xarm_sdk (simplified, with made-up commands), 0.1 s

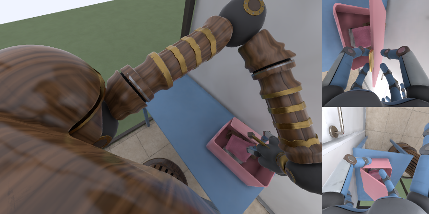R 464 -646 1138, 2 9 -100, -52 85 6, 38, tips 0 -29 179, 146 0 157, 0 29 179, -146 0 157. L 466 -293 1128, 56 -13 -82, 72 56 41, 50, tips 0 35 179, 35 0 179, 0 -35 179, -35 0 178. Base. Head 35 58. Camera 91 34 1685, 43 31 -85, 57 -82 0
right.set_servo_cartesian([463.8, -646.1, 1138.2, 176.4, 3.6, -148.5])
right.set_gripper_position(167)
right.move_thumb(0.0, -28.9, 178.8)
right.move_index(145.7, 0.0, 157.3)
right.move_middle(-0.2, 29.2, 178.6)
right.move_ring(-146.3, 0.2, 157.2)
left.set_servo_cartesian([465.9, -293.2, 1127.7, 153.6, 23.7, 116.2])
left.set_gripper_position(217)
left.move_thumb(0.0, 34.8, 179.0)
left.move_index(34.8, 0.0, 179.0)
left.move_middle(0.3, -34.6, 179.2)
left.move_ring(-34.7, 0.1, 178.4)
base.move(0.0, 0.0, 0.0)
head.move(35.1, 58.0)

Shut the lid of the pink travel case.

right.set_servo_cartesian([463.9, -646.2, 1138.1, 176.3, 3.6, -148.5])
right.set_gripper_position(169)
right.move_thumb(0.0, -29.2, 179.0)
right.move_index(145.8, 0.0, 157.2)
right.move_middle(-0.3, 29.3, 178.5)
right.move_ring(-146.4, 0.2, 157.7)
left.set_servo_cartesian([449.6, -289.7, 1105.6, 151.6, 25.4, 115.4])
left.set_gripper_position(215)
left.move_thumb(0.0, 34.7, 179.3)
left.move_index(34.9, 0.2, 178.4)
left.move_middle(0.2, -34.3, 178.7)
left.move_ring(-34.7, 0.0, 178.4)
head.move(35.0, 58.0)
